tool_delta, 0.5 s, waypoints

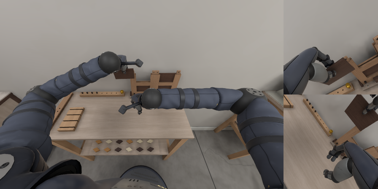R -24 446 302, 0 100 0, -43 0 90, 31, tips 15 24 124, 24 70 125, 6 70 125, -10 40 66, -21 39 59. L -99 311 478, -1 93 37, 2 37 -93, 2, tips 15 -38 125, 24 -55 126, 7 -54 126, -10 -41 58, -22 -41 52. Base. Head 12 47. Camera 617, 0 73 68, 100 0 0

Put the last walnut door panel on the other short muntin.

R500500500500500500499t500500500m500500500r500500500l500500500 L608435494510500501498t501491497i499505499m500505498r499500501l500500500 B500500500 E501500
